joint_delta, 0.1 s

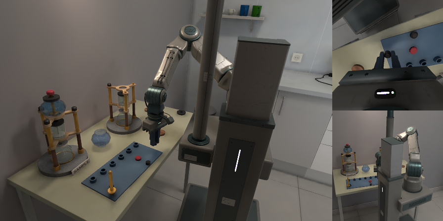R joints -53 58 69 133 -77 55 109, -56 345 59, 0 0 -100, -92 39 0, 19. Torso joints 396. Base. Camera -848 70 622, 86 25 -44, 30 -95 4

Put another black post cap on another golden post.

R581477551474568532388481 T499 B500500500
